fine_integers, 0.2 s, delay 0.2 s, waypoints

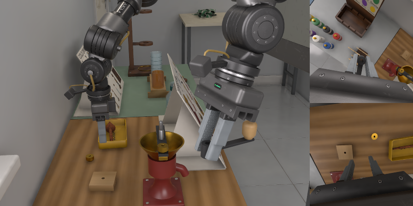R 615 -192 123, 0 0 -100, -8 -100 0, 43. L 478 296 317, 35 7 -94, 19 -98 0, 23. Base. Camera 683 793 618, -21 -90 -38, -97 24 -3
61516,-19215,12331,-31391,1241,28,4293,47780,29591,31729,-30449,-2958,-5552,2329,0,0,0

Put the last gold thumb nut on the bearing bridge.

65540,-25871,6831,-29956,-9610,-64,4293,47813,29649,31640,-30454,-2961,-5523,0,5,0,-5
